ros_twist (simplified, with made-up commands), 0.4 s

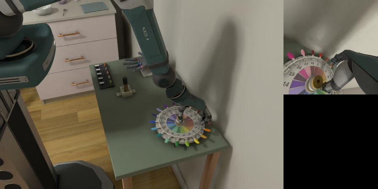R 628 -102 868, 0 0 -100, 98 -20 0, 63, tips 12 7 124, 21 84 126, 4 84 125. Base. Camera 374 -697 1517, 9 76 -64, 99 -13 -2

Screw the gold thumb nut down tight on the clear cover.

twist: {linear: {x: -0.028, y: 0.028, z: -0.002}, angular: {x: 0.00, y: 0.00, z: 0.02}}
gripper: {position: 0.063}
thumb: {thumb_x: 0.004, thumb_y: 0.006, thumb_z: 0.000}
index: {index_x: 0.000, index_y: 0.000, index_z: 0.000}
middle: {middle_x: 0.000, middle_y: 0.000, middle_z: 0.000}
cmd_vel: {linear: {x: 0.000, y: 0.000}, angular: {z: 0.000}}
